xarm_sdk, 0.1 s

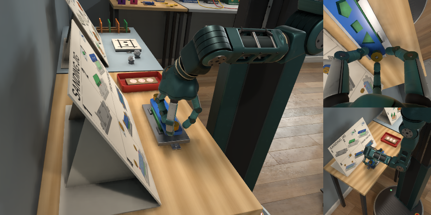R 120 -296 53, -1 0 -100, 76 65 0, 46, tips 0 -32 152, 28 16 152, -26 15 152. Base. Camera 673 -388 432, -86 8 -51, 5 100 9
arm.set_servo_cartesian([119.7, -296.4, 52.9, -179.8, -0.3, 130.8])
arm.set_gripper_position(262)
arm.move_thumb(0.0, -31.6, 151.9)
arm.move_index(27.7, 16.0, 152.0)
arm.move_middle(-25.8, 14.9, 152.1)
base.move(0.0, 0.0, 0.0)

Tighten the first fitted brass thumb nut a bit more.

arm.set_servo_cartesian([119.8, -296.5, 67.8, -179.9, 0.2, 130.8])
arm.set_gripper_position(337)
arm.move_thumb(0.0, -38.6, 151.9)
arm.move_index(32.4, 18.6, 152.4)
arm.move_middle(-32.0, 18.4, 152.6)
